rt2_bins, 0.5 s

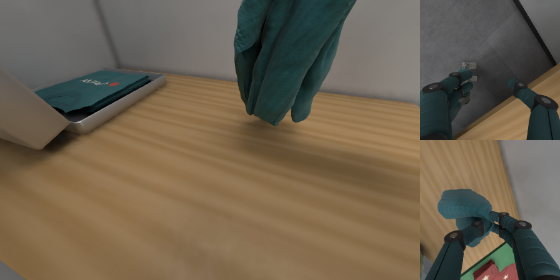R 412 -307 424, 27 -30 -91, 38 -84 39, 0, tips 0 -7 145, 12 5 147, -12 5 146. L 277 321 81, 1 1 -100, 100 -1 1, 61, tips 0 40 146, 12 -38 146, -12 -38 147. Base. Head -25 40. Camera 185 -36 254, 69 -32 -64, -42 -91 0

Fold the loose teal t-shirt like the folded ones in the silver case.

0 127 127 128 128 127 113 255 128 128 128 128 128 128 128 128 128 128 128 128 128 128 128 132 128 128 128 128 128 128 128 128 128 128 128 128 128 128
